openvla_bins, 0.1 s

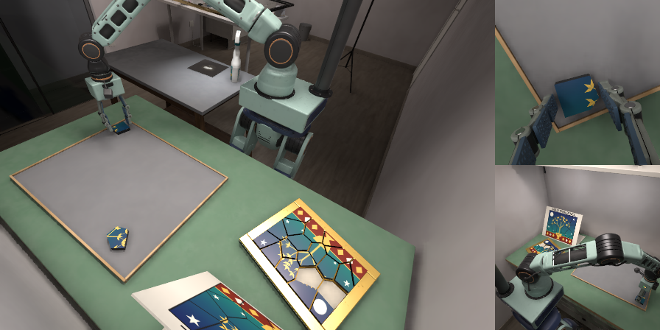R -505 -167 908, -10 69 71, -69 47 -55, 62. Base. Camera 628, 11 -70 -71

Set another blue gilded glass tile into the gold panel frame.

128 129 129 128 128 128 114 128 128 128
